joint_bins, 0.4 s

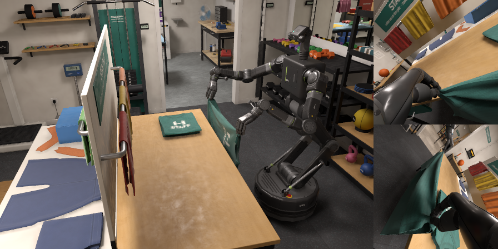R joints 51 41 -30 72 85 -77 -75, 579 -292 948, 31 1 -95, 17 98 7, 0, tips 15 38 125, 21 51 126, 8 51 126, -12 47 122, -27 49 110. L joints 29 32 -15 105 13 -77 35, 566 307 949, 26 1 -96, -93 -25 -26, 0, tips 14 -49 124, 22 -57 127, 3 -46 125, -12 -47 122, -28 -49 110. Torso joints 327. Base. Camera 1196 1878 1837, -17 -88 -44, -98 20 -3

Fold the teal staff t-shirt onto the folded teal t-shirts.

124 122 127 115 126 135 116 0 128 128 128 128 128 128 128 128 128 128 128 128 128 128 128 125 128 122 115 127 143 129 0 128 128 128 128 128 128 128 128 128 128 128 128 128 128 128 128 128 128 128
